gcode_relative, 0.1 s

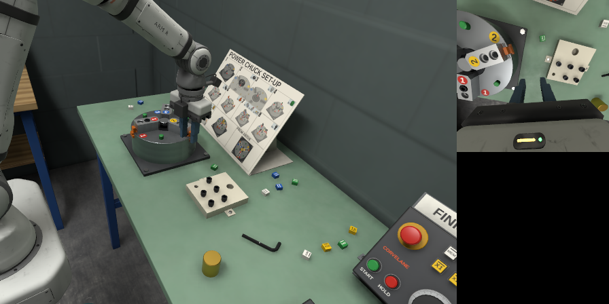R 544 51 1007, 0 0 -100, 23 -97 0, 30. Base. Camera 146 -556 1474, 55 60 -58, 79 -61 12

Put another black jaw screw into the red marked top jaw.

G91 G1 X6.3 Y-20.8 Z-7.9 A-0.1 B0.2 C9.1 S30.0
